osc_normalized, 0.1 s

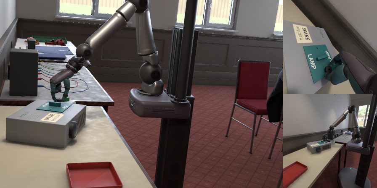R 500 164 120, 0 0 -100, 94 35 0, 9, tips 16 30 124, 15 64 125, 7 44 65, -10 41 58, -21 41 52. Camera 473 1743 539, -20 -95 -23, -98 19 9

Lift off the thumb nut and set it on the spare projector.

[0.000, 0.000, 0.000, -0.001, -0.001, 0.123, 1.00, 0.000, 0.000, 0.000, 0.000, 0.000, 0.000, 0.000, 0.006, -0.010, 0.000, 0.000, 0.000, 0.000, 0.000, 0.000]
